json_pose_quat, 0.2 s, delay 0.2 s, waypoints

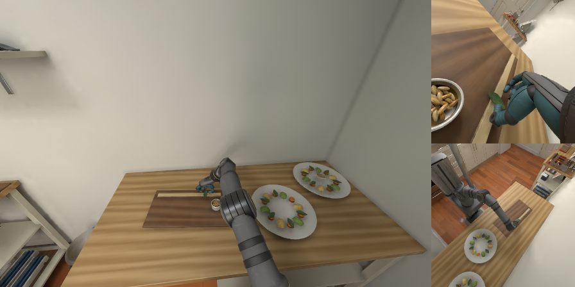R 603 153 26, 1 2 -100, 18 98 2, 18, tips 14 18 90, 14 61 91, 5 36 62. Base. Camera 30 151 689, 85 -8 -52, -9 -100 0
{"arm": {"position": [0.603, 0.153, 0.026], "rotation": [0.002, 0.091, 0.996, 0.012], "gripper": 0.018, "thumb": [0.014, 0.018, 0.090], "index": [0.014, 0.061, 0.091], "middle": [0.005, 0.036, 0.062]}, "base": [0.000, 0.000, 0.000]}

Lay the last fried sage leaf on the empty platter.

{"arm": {"position": [0.603, 0.153, 0.013], "rotation": [0.000, 0.092, 0.996, 0.012], "gripper": 0.017, "index": [0.014, 0.059, 0.091]}, "base": [0.000, -0.001, 0.000]}
